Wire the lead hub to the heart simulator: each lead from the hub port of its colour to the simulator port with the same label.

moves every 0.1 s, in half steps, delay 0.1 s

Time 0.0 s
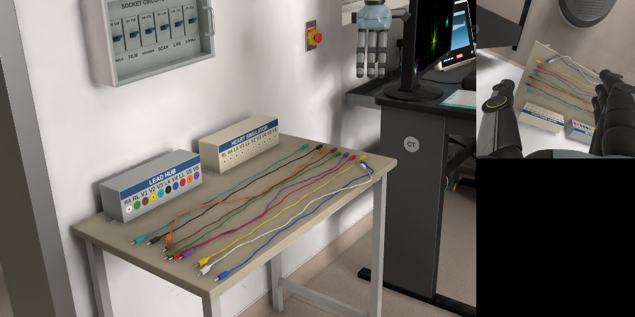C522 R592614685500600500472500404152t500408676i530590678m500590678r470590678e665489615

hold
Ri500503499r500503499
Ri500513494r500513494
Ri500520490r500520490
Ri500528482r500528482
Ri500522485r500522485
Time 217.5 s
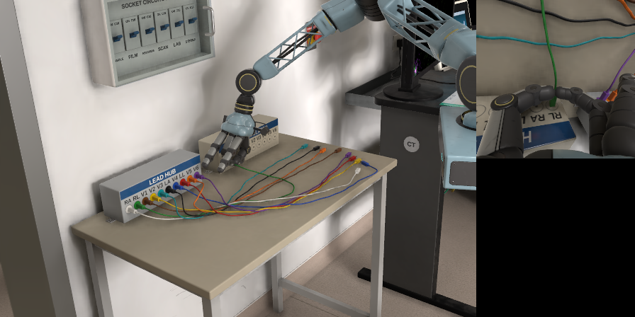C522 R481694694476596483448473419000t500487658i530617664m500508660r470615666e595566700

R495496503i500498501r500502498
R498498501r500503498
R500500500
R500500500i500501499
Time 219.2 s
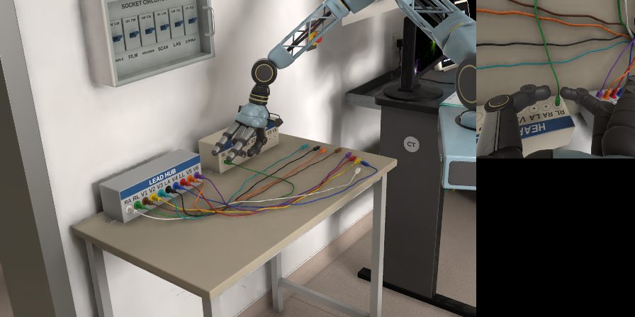C522 R496685691475596488436474428015t500479658i530625657m500518660r470625657e604548696

R618492486499554488500
R621496486499556488500
R622498488499556488500
R619500487499556488500
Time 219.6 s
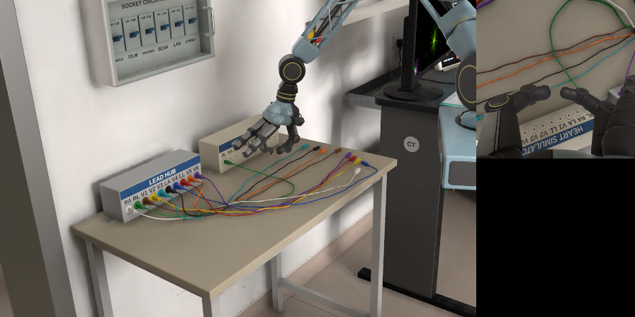C522 R519683689478598497412479457015t500479658i530625657m500518660r470625657e608527683

R620502489499556488500e496438433
R621504491499556488500e491446436
R621504491499554488500
R618504488499554488500
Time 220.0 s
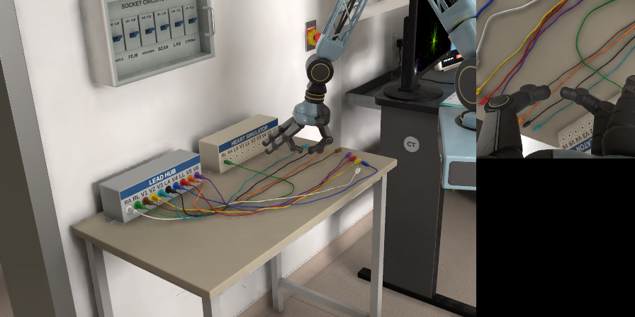C522 R547684686486599505401486500015t500479658i530625657m500518660r470625657e606511666

R614506491499554488500
R605506492499550488500
R594506492501542490500
R576504495500528493500
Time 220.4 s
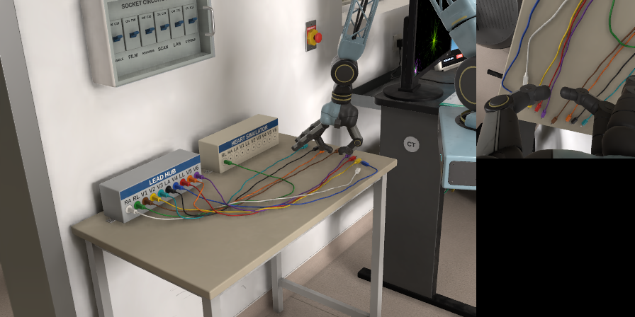C522 R567684685493599508406491532015t500479658i530625657m500518660r470625657e604507659

R562504495501518494500
R545502496
R531502496501502497500
R516500499
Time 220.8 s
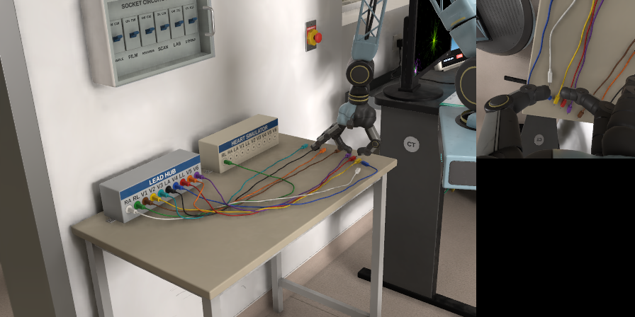C522 R580685683498600509411494546015t500479658i530625657m500518660r470625657e603505655

hold
R500500500
hold
hold
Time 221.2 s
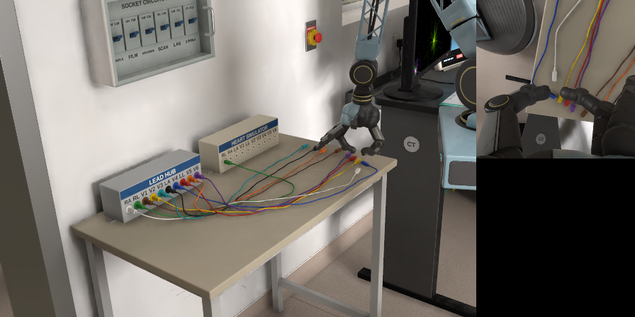C522 R582685683498600509411495545015t500479658i530625657m500518660r470625657e604504655

hold
hold
R498522497
R496542493
R493556493
